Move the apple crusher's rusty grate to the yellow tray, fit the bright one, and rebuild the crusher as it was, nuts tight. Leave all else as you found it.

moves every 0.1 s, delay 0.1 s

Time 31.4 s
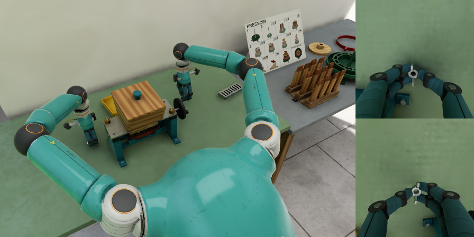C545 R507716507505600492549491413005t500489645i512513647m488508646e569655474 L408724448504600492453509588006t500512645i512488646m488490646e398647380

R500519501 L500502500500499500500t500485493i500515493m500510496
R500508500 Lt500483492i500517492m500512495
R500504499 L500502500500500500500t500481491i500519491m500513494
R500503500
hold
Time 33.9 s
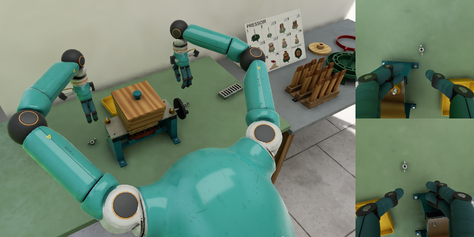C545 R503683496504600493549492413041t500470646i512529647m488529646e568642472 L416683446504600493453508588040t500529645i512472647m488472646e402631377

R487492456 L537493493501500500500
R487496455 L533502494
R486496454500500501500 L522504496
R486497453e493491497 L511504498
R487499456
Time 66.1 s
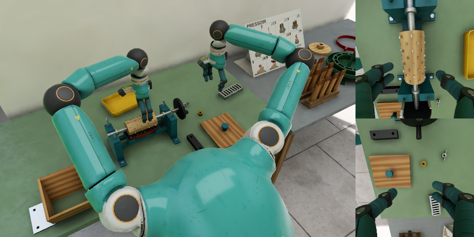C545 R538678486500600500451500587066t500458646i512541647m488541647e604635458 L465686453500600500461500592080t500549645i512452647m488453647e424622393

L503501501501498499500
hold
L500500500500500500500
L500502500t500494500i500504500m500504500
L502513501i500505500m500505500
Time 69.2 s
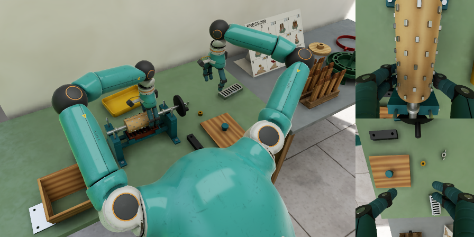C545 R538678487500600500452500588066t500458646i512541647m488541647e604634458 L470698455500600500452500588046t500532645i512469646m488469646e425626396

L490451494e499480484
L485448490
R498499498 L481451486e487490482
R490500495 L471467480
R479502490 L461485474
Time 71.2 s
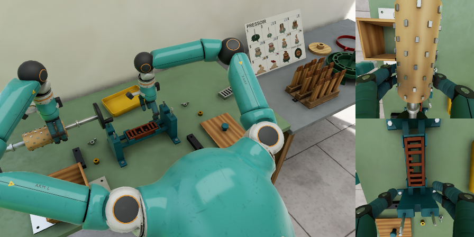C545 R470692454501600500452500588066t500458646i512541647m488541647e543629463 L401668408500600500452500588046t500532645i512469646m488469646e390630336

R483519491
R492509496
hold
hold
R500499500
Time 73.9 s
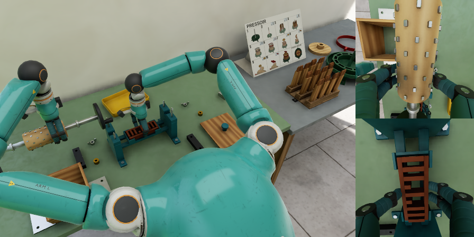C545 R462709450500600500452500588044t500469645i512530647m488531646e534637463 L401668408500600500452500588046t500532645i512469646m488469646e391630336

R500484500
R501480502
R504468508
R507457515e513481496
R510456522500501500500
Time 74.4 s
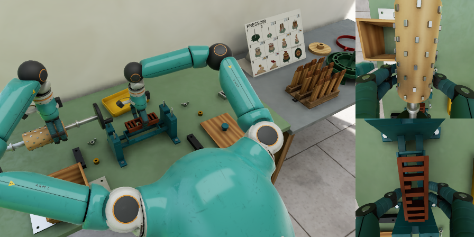C545 R463696453500600500452500588044t500469645i512530647m488531646e536633462 L401668408500600500452500588046t500532645i512469646m488469646e391630336

R513461529500502500500
R516475537500502500500
R519488544500502500500
R521497547500502500500e515505507
R521500547500502500500e513505506
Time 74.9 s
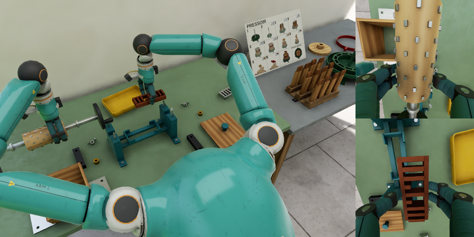C545 R470682470500600500454500589044t500469645i512530647m488531646e544629463 L401668408500600500452500588046t500532645i512469646m488469646e391630336

R521506545501503499500e511509507
R520514543501503500500e509511508
R518522541500502500500
R517528538500502500500
R516531537
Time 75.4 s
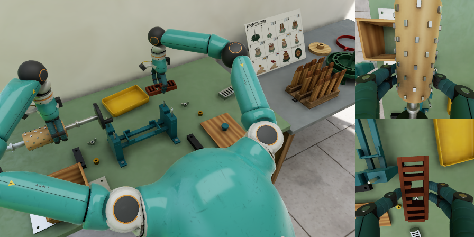C545 R482689496500600499459501591044t500469645i512530647m488531646e550634467 L401668408500600500452500588046t500532645i512469646m488469646e391630336

R517531537501502500500
R517531536501502500500
R516529535500502500500
R512523528
R508516519501501500500
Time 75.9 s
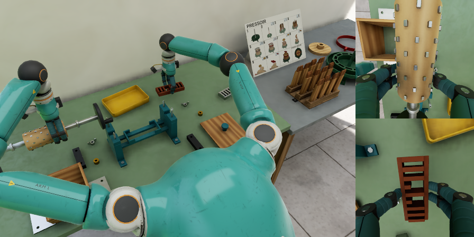C545 R490705515500600499462501592044t500469645i512530647m488531646e550647471 L401668408500600500452500588046t500532645i512469646m488469646e391630336

R504507509
hold
hold
hold
hold
R501498499
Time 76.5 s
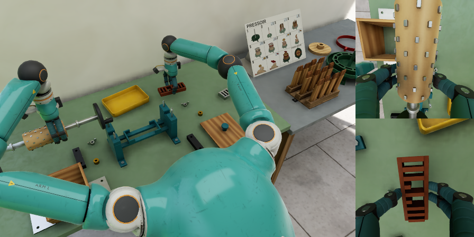C545 R492710520500600500463500593044t500469645i512530647m488531646e548650472 L401668408500600500452500588046t500532645i512469646m488469646e391630336

hold
hold
hold
B502501505
B507504518
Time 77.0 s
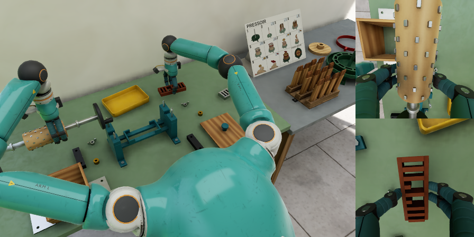C545 R492710520500600500463500593044t500469645i512530647m488531646e549650472 L401668408500600500452500588046t500532645i512469646m488469646e391630336

B515508536
B521511551
B524513559
B523513558
B520511550
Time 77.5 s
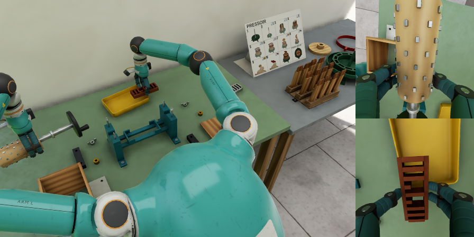C545 R453710517500600500448500585044t500469645i512530647m488531646e522650479 L382669392500600500438500578046t500532645i512469646m488469646e385630322

B514508536
R502498500 B506503517
hold
hold
hold
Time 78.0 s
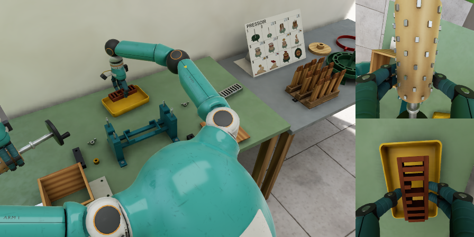C545 R434710513500600500440500580044t500469645i512530647m488531646e500650481 L374668382500600500431500573046t500532645i512469646m488469646e382630310

hold
hold
hold
hold
R503511500
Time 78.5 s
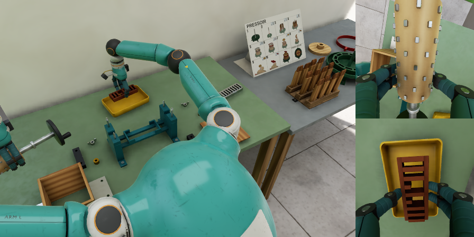C545 R434710513500600500440500580044t500469645i512530647m488531646e501650481 L374668382500600500431500573046t500532645i512469646m488469646e382630310

R505522500
R504524500
R501519500
R500514499
R501509500
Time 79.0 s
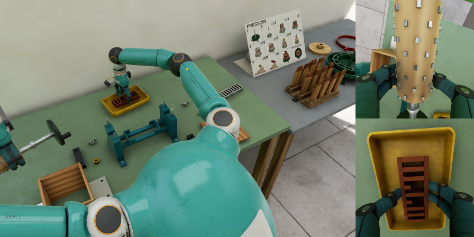C545 R435720513500600500441500580044t500469645i512530647m488531646e502654483 L374668382500600500431500573046t500532645i512469646m488469646e382630310

R501505500
R501503500
hold
hold
Rt500519495i500485497m500485497
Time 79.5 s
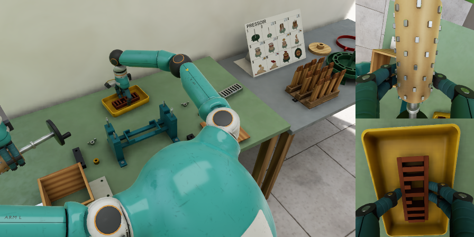C545 R435722513500600500440500580044t500469645i512530647m488530646e503656483 L374668382500600500431500573046t500532645i512469646m488469646e382630310

R501501500t500506499i500495499m500495499
R501500500t500499500i500501500m500501500
R501498500t500498500i500502500m500502500
R501494500t500497500i500503500m500503500
R500491500t500496500i500504500m500504500
R500487500t500490500i500509500m500509500
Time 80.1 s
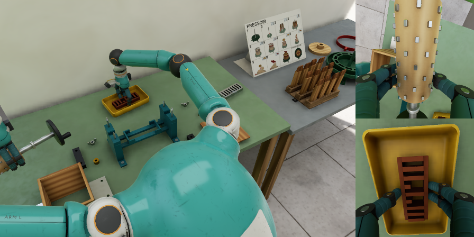C545 R435721513500600500440500580049t500466645i512533647m488533647e503655483 L374669382500600500431500573046t500532645i512469646m488469646e382630310

R503485501t500492500
R518484507500498500500e516488505
R534487514500496500500m500502500e531488510
R545492519500495500500e540492512
R549498520499494500500e542494510
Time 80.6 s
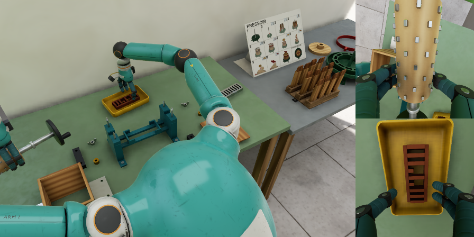C545 R442713517500600501438500579066t500458645i512541647m488541647e510650485 L374668382500600500431500573046t500532645i512469646m488469646e382630310

R549498520499494500500
R549500520500494500500
R550502520500494500500
R549501521500494500500
R549502521500495500500
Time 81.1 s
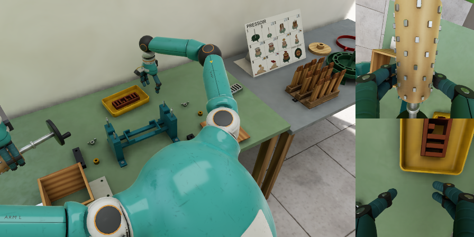C545 R467713526500600500430500572067t500458645i512541647m488541647e533649489 L374668382500600500431500573046t500532645i512469646m488469646e382630310

R549503520500495499500
R550503520500494499500e528499497
R547503519500494500500e526499496
R537502515500496500500e518499497
R526502510500497500500
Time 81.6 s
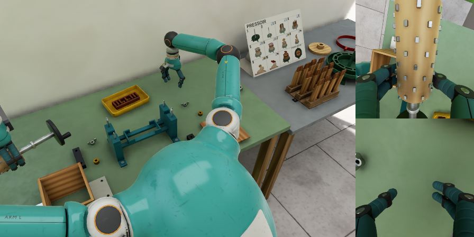C545 R494715538500600500423500564067t500458645i512541647m488541647e550649488 L374669382500600500431500573046t500532645i512469646m488469646e382630310

R513501505
R504500502
hold
hold
B499500499
B496498490
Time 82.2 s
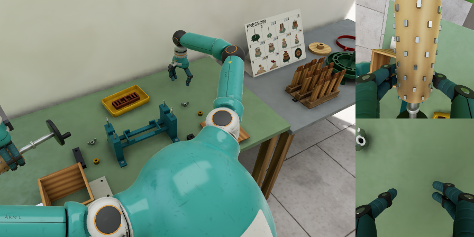C545 R503715542500600500421500561067t500458645i512541647m488541647e553649487 L374668382500600500431500573046t500532645i512469646m488469646e382630310

B490495473
B483493456
B478491444
B477490441
B479491445
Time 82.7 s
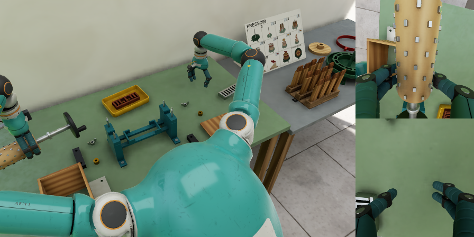C545 R526716540500600500427500568067t500458645i512541647m488541647e576649478 L383669393500600500439500579046t500532645i512469646m488469646e385630323

B483493456
B489496472
hold
hold
hold
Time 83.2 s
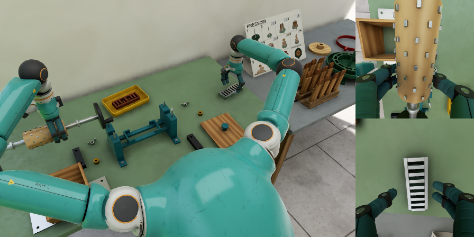C545 R567715530500600500439499579067t500458645i512541647m488541647e601649464 L401668409500600500453500588046t500532645i512469646m488469646e390630337

hold
hold
hold
hold
R503511501t500502500i500498500m500498500
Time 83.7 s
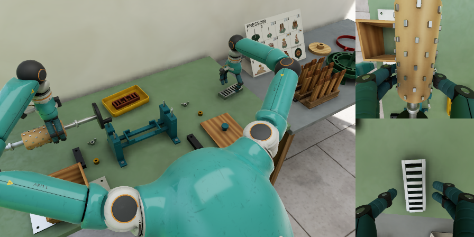C545 R565715530500600500439500579067t500458645i512541647m488541647e600649465 L400668408500600500452500588046t500532645i512469646m488469646e389630337

R505520502t500505500i500495500m500495500
R504519502
R501512500t500505500i500495500m500495500
R500506500t500505500i500495500m500495500
Rt500505500i500495500m500495500
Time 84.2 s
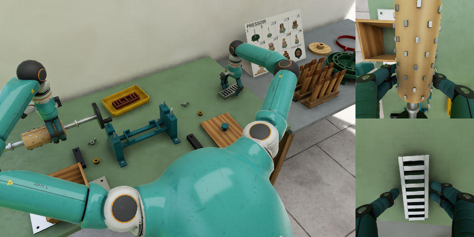C545 R566723531500600500439500579057t500462646i512537647m488537647e600652466 L400668409500600500452500588046t500532645i512469646m488469646e389630337

Rt500505500i500495500m500495500
Rt500505500i500495500m500495500
Rt500505500i500499500m500499500
Rt500504499i500496499m500497499
Rt500513497i500489498m500489498
Rt500522493i500482496m500482496
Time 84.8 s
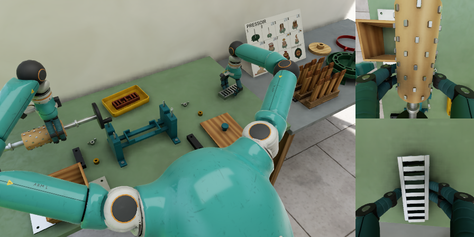C545 R566723531500600500439500579045t500469645i512532647m488532647e600652466 L400668408500600500452500588046t500532645i512469646m488469646e389630337

Rt500524492i500481495m500480495
Rt500525492i500480495m500480495
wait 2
R500498499
R500495500
R500492500
R498488498
R488480490
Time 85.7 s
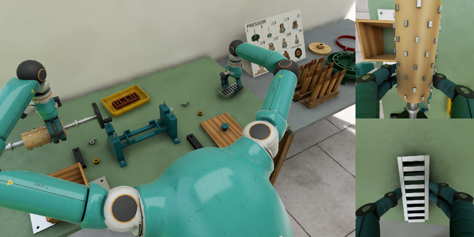C545 R566721531500600500439500579044t500470645i512531647m488531647e600652466 L400668409500600500452500588046t500532645i512469646m488469646e389630337

R476471481500501500500
R467470474
R463474472500502500500e498486497
R463477471
R462477470500502500500
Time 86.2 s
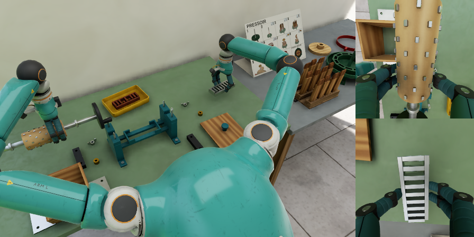C545 R551708519500600501440500580044t500470645i512531647m488531647e601646464 L400668408500600500452500588046t500532645i512469646m488469646e389630337

R462477470
R462477471499501500500
R462477471499502500500
R463477471e482487503
R463477471500501501500
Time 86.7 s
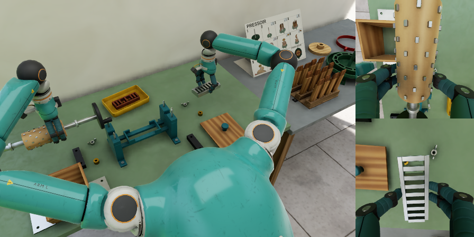C545 R530696503501600500443500582044t500470645i512531647m488531647e595641465 L400668409500600500452500588046t500532645i512469646m488469646e389630337

R462476470500502501500
R462477471
R462478471500502500500
R462480470e470485501
R461484469499501500500e468485500
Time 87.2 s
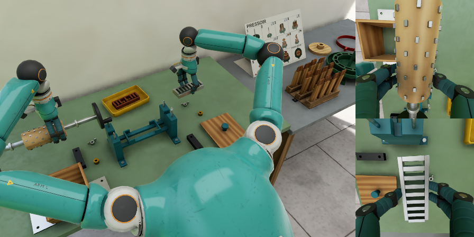C545 R509684486500600500446500584044t500470645i512531647m488531647e582635467 L400668409500600500452500588046t500532645i512469646m488469646e389630337

R460487468499502500500e466489500
R459490468500502501500e464489498
R459493468500502501500
R459494468
R459498468500502500500
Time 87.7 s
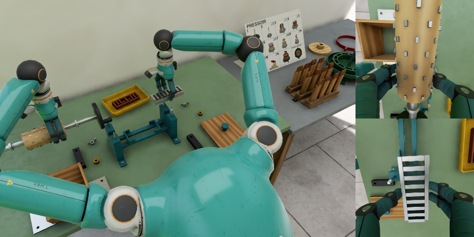C545 R488679471500600500448500586044t500470645i512531647m488531647e562628466 L400669409500600500452500588046t500532645i512469646m488469646e389630337

R460502468e460495491
R465515472500501501500e465500493
R472529477500501501500e472508497
R479541482500501500500e476515500
R484544486e481518502
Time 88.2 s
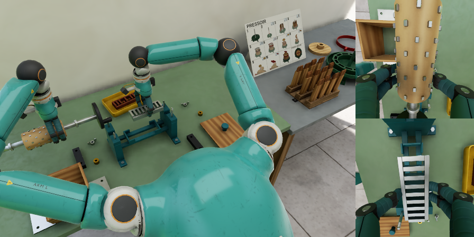C545 R467687454500600500451500587044t500470645i512531647m488531647e542628463 L400668408500600500452500588046t500532645i512469646m488469646e390630337

R489536491500501501500e486515502
R492523493
R497511496
hold
R501499500
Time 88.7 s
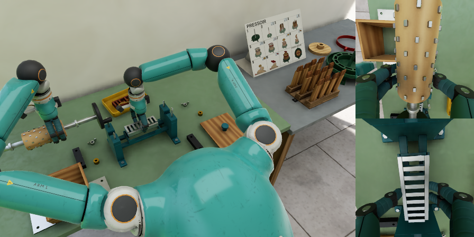C545 R462702450500600500452500588044t500470645i512531647m488531647e534635464 L400668408500600500452500588046t500532645i512469646m488469646e390630337

hold
R500499500
R501503500500499500500
R502507500 Lt500477494i500520495m500520495
R502508500
R501506500
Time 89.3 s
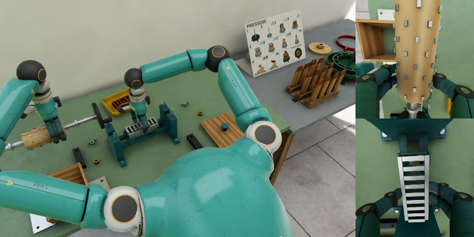C545 R462704450500600500451500587044t500470645i512531647m488531647e535636464 L400668408500600500452500588046t500532645i512469646m488469646e389630337

R501504499
R500503499
R500502500
hold
hold
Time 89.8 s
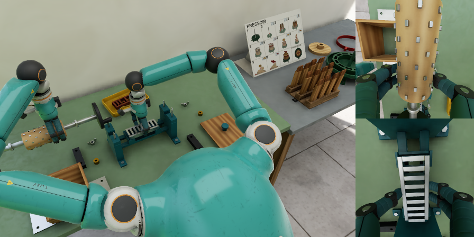C545 R462707450500600500451500587044t500470645i512531647m488531647e534638465 L400668408500600500452500588046t500533645i512469646m488469646e389630337

hold
R501501499
R501504499
R501507500
R501507500
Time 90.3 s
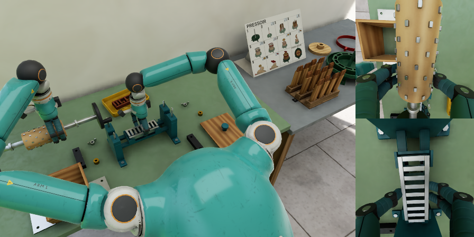C545 R462708450500600500451500587044t500470645i512531647m488531647e534638465 L400668408500600500452500588046t500533645i512469646m488469646e389630337

R501504500
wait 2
R501501499t500512497i500490498m500490498
R501500500t500499500i500499500m500499500 L501496500
R501498500t500498500i500501500m500501500
R501496500t500498500i500503500m500503500
R501493499t500497500i500504500m500504500
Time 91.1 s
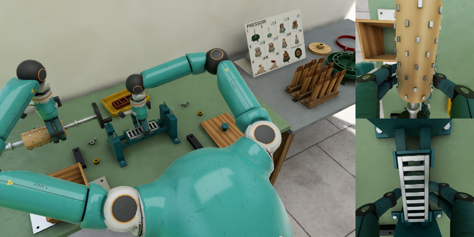C545 R462710450500600500451500587047t500468645i512532647m488532647e534639465 L400668409500600500452500588046t500533645i512469646m488469646e390630337

R500490499t500494500i500505500m500505500
R500487500t500495500i500503500m500503500
R501484500500499500500e502490497
R508480499500494500500e508487498
R515478498500488500500
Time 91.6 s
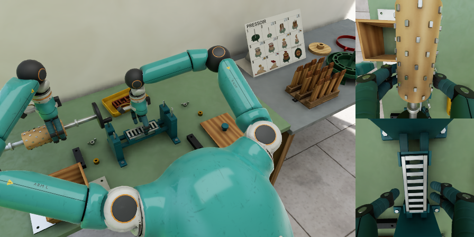C545 R463703450500600500449500586057t500462645i512537647m488537647e535636464 L400668409500600500452500588046t500533645i512469646m488469646e390630337

R520480498500484500500
R522484498500483500500
R522485497500482500500 L500496500
R523485497500481500500
R523486497500482500500
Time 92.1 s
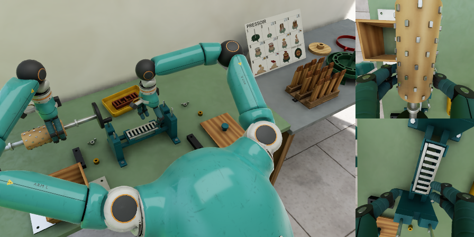C545 R474693449500600500425499566058t500462645i512537647m488537647e545632466 L400668409500600500452500588046t500533645i512469646m488470646e390630337

R523486498499482499500
R523485498499482499500
R522485497500482500500e521495500
R522486497500481500500e521494499
R523486497500481500500 L502497500
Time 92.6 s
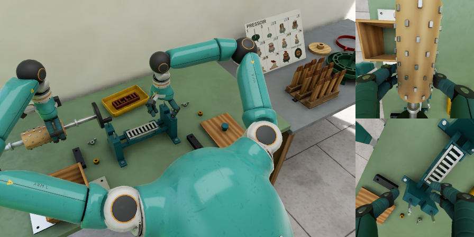C545 R486685447499600500407499536058t500462645i512537647m488537647e557630467 L400668409500600500452500588046t500533645i512469646m488470646e390630337

R523486497500482499500 L510499506
R523487497500482499500 L521500513
R523497498500482500500 L533500520
R523510498499482500500 L541500526
R523523497499482500500 L545500529e513486535
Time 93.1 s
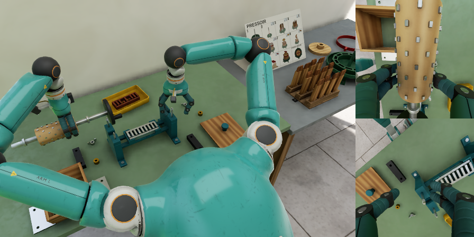C545 R499681446500600500400500501058t500462645i512537647m488537647e569630467 L410669415500600500452500588046t500533645i512469646m488469646e391628343

R522532497500482500500 L545500529e516486536
R522540497500482500500 L544500528e518487536
R522544497500482500500 L544500528e520489537
R522547497500483500500 L545500529e523490538
R521546497500484500500 L544500528e525492537
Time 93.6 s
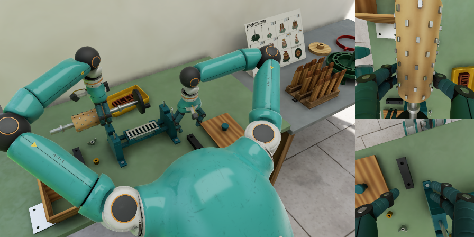C545 R511701444500600500406500467058t500462645i512537647m488537647e580639469 L435671432500600500452500588046t500533645i512469646m488470646e400621363

R517537497500487500500 L545499528e528493536
R511524498500491500500 L544500528e531495536
R506512499500495500500 L544501528e533497535
L542506527e533500533
L533520522e524507527
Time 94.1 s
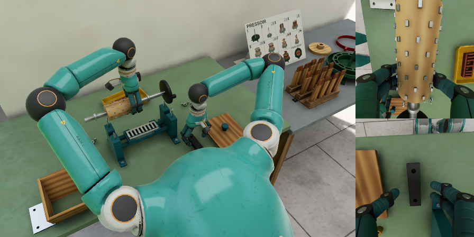C545 R518716444500600500413500450058t500462645i512537647m488537647e586647470 L460673448500600500452500588046t500533645i512469646m488470646e416618384

L523536515e514514522
L515546510e507517518
L512546507e504519516
L506535503e501514510
L502524500e499509505
